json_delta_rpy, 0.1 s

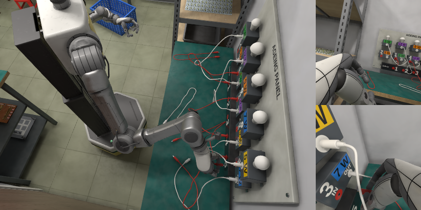R 418 -748 1009, 64 -19 -74, -52 -82 -24, 0, tips 18 40 122, 19 62 123, 7 48 68, -11 47 61. L 360 186 940, 17 -84 -52, -90 8 -42, 11, tips 17 -32 122, 18 -70 124, 7 -47 80, -11 -44 71. Base. Camera 142 -787 1868, 15 42 -90, 92 -38 -2

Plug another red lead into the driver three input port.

{"right": {"position": {"x": 10.7, "y": -1.4, "z": -2.2}, "rotation": {"roll": 0.4, "pitch": -0.1, "yaw": -0.8}}, "left": {"grip": 0.11}}
